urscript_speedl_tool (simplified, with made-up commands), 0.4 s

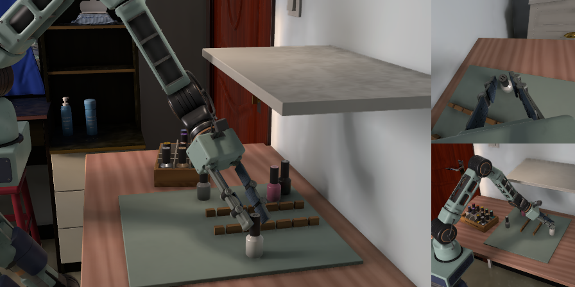R 73 444 955, 47 67 -58, -77 0 -63, 35. Base. Camera 536, 0 30 95, 100 0 0

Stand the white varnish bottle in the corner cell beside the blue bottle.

speedl(in_tool([0.000, 0.000, 0.000, 0.00, 0.00, 0.00]), a=5)
rq_move(227)
set_base([0.000, 0.000, 0.000])
